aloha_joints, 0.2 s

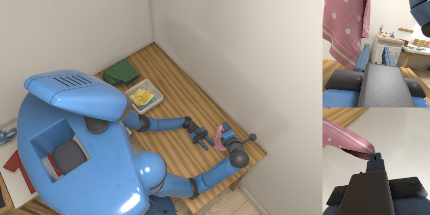R joints 22 24 125 69 -105 -150, 536 -182 1220, 48 78 -40, -21 55 81, 2. L joints -18 25 41 109 -84 -117, 501 -144 953, -7 -96 25, -100 7 0, 33. Torso joints 711. Base. Camera -26 -515 2378, 28 44 -85, 80 -60 -5
[-0.319, 0.434, 0.712, 1.907, -1.464, -2.050, 0.35, 0.380, 0.410, 2.190, 1.204, -1.836, -2.618, 0.02, 0.711, 0.000, 0.000, 0.000]

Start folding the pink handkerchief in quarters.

[-0.314, 0.447, 0.701, 1.887, -1.502, -2.035, 0.35, 0.389, 0.396, 2.230, 1.219, -1.850, -2.594, 0.05, 0.711, 0.000, 0.000, 0.000]
